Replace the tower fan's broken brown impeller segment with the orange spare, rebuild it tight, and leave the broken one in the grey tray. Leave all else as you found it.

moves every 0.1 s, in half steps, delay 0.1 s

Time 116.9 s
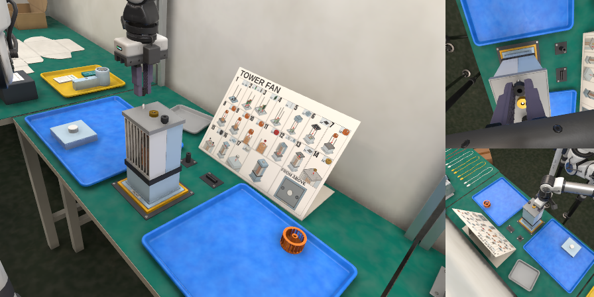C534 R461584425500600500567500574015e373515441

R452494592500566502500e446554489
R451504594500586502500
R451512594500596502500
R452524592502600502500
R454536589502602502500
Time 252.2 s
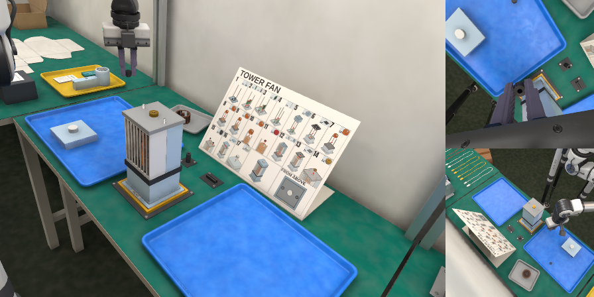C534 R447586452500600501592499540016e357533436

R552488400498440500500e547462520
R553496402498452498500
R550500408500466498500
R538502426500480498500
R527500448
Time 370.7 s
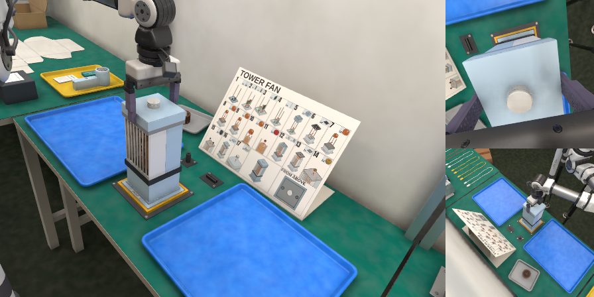C534 R470593414500600500428500430102e388530451

R500526500
R500518500
R500510500
R500502500
R500498500
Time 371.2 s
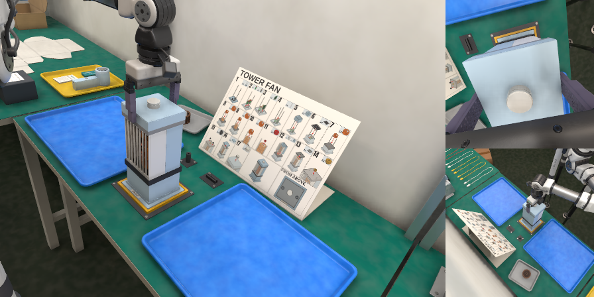C534 R470593414500600500428500430102e388530451

R500496500
R500494500
hold
hold
R500498500
R500500500500500500510
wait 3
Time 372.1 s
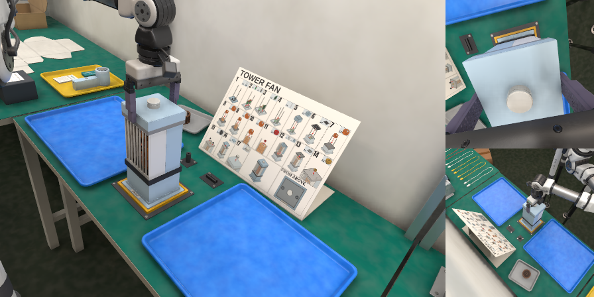C534 R470593414499600500428500430102e387530451

hold
hold
R500498500
R500488500
R500474500
R500458500
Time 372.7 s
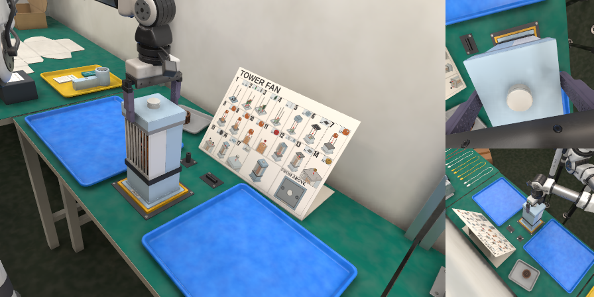C534 R470592414500600500428500430110e387529451

R498448498
R493440493
R488438488
R479444479
R474454473
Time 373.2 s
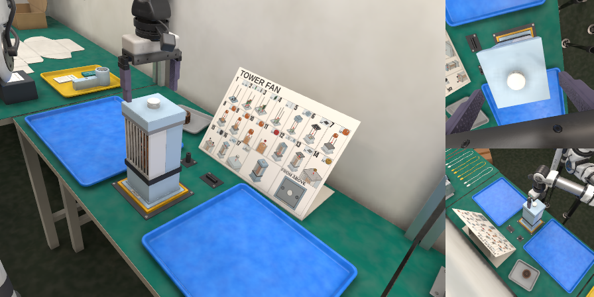C534 R468578413500600500428500430110e386523449

R479470479500500500500
R486482486
R493490493
R495496497
R498498498
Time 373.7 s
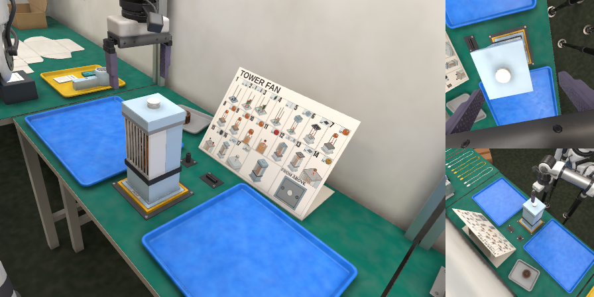C534 R464570408500600500428500430110e382520447

hold
hold
hold
hold
hold
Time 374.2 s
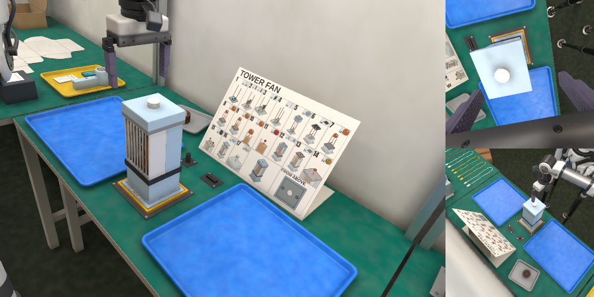C534 R463570408500600500428500430110e382520446

hold
hold
hold
hold
hold
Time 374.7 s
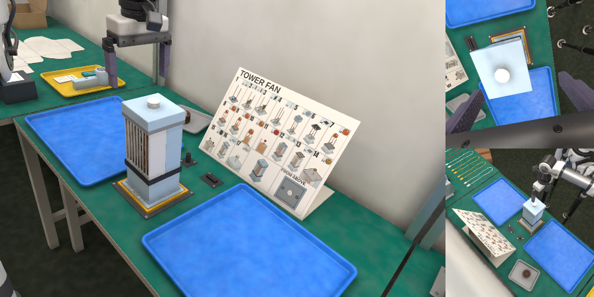C534 R463570408500600500428500430110e382520446

done
